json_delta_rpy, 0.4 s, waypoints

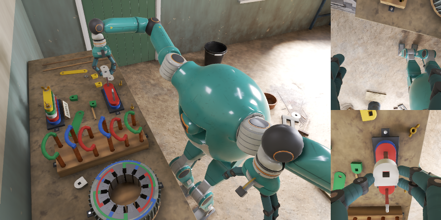R 303 -533 152, 2 14 -99, -99 15 0, 34, tips 0 -26 145, 12 26 146, -12 25 147. L 269 357 271, 0 0 -100, 0 -100 0, 126, tips 0 75 145, 12 -74 147, -12 -74 147. Base. Camera 611 446 846, -42 -58 -70, -83 56 3

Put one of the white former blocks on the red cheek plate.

{"right": {"position": {"x": -0.1, "y": 0.0, "z": -25.5}, "rotation": {"roll": -0.1, "pitch": 0.1, "yaw": 0.0}, "grip": 0.15, "thumb": {"thumb_x": 0.0, "thumb_y": 16.1, "thumb_z": -5.6}, "index": {"index_x": 0.0, "index_y": -12.1, "index_z": -3.4}, "middle": {"middle_x": 0.0, "middle_y": -14.8, "middle_z": -4.0}}, "left": {"position": {"x": 0.1, "y": 0.1, "z": -0.1}}, "base": {"forward": -0.1, "left": -0.2, "turn_left": 0.0}}
